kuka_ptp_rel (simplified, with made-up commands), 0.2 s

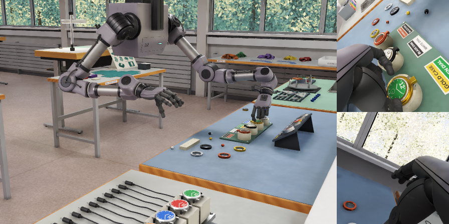R joints -42 22 135 -25 -22 55, 363 -300 190, 61 13 -78, 79 -16 59, 96, tips 15 -12 123, 26 105 124, 5 106 125, -16 106 122, -40 102 103. L joints 39 5 59 41 -97 -87, 579 212 51, 1 0 -100, -1 100 0, 26, tips 15 -18 109, 23 -75 110, 5 -44 74, -11 -40 66, -27 -37 60. Torso joints 547. Base. Camera 1129 -1619 563, -49 83 -24, 86 51 1

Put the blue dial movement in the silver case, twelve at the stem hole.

R: PTP_REL {A1 0.00, A2 -0.05, A3 0.02, A4 0.06, A5 0.00, A6 -0.11}
L: PTP_REL {A1 -0.49, A2 0.30, A3 1.84, A4 0.35, A5 -0.79, A6 1.17}
L: GRIP(26.0)
